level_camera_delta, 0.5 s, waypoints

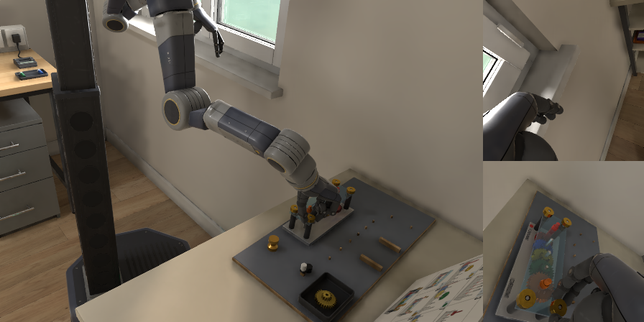R 208 583 723, 0 100 0, 87 0 49, 15, tips 15 31 124, 23 61 125, 6 61 125, -9 41 65, -21 39 59. L -107 419 1399, -17 98 -1, -98 -17 -7, 96, tips 15 12 123, 21 -106 124, 4 -106 125, -13 -107 122, -28 -104 102. Base. Camera 671, 4 53 85, 100 -8 0

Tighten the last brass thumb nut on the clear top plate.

R501499500500580500485t501515495i499492498m499492498r499500494l501501496 L500500500 B500500500
